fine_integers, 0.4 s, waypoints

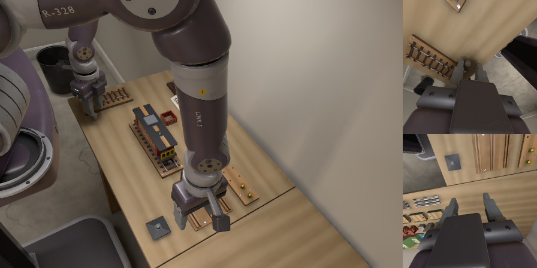R 329 -331 971, 0 0 -100, 100 -1 0, 61. L 280 180 863, 0 0 -100, -88 -48 1, 30. Base. Camera 128 -558 1563, 42 52 -75, 84 -54 10
32876,-33093,97078,-22239,-22117,23,6101,28034,17991,86299,26960,-16033,-26,2989,0,0,0

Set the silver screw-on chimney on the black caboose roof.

32846,-33115,97069,-22248,-22125,44,6101,27926,18991,82555,27132,-15845,67,2989,-15,1,1
